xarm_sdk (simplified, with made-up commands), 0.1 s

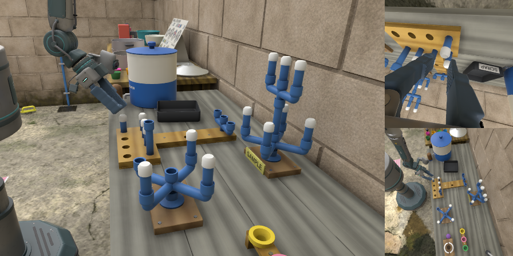R 430 -283 107, 51 -39 -77, 61 79 0, 31. Camera 100 -1097 401, 56 73 -40, 80 -60 2
arm.set_servo_cartesian([429.9, -282.6, 106.7, -179.9, 40.0, 142.6])
arm.set_gripper_position(297)

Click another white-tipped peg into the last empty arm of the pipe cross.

arm.set_servo_cartesian([434.6, -287.3, 89.5, -180.0, 40.2, 142.7])
